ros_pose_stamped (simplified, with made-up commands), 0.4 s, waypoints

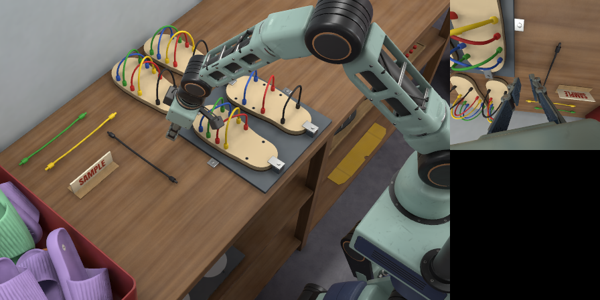R 606 154 92, 37 -4 -93, -32 93 -16, 25. Base. Camera -46 761 1191, 38 -46 -80, -77 -63 0
pose: {position: {x: 0.6064, y: 0.1539, z: 0.0915}, orientation: {x: -0.174, y: 0.967, z: -0.052, w: 0.180}}
gripper: {position: 0.0247}
base: {forward: 0.0000, left: 0.0000, turn_left: 0.000}

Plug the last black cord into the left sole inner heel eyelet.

pose: {position: {x: 0.6279, y: 0.1693, z: 0.0823}, orientation: {x: -0.508, y: 0.821, z: -0.107, w: 0.239}}
base: {forward: -0.0001, left: 0.0000, turn_left: 0.000}
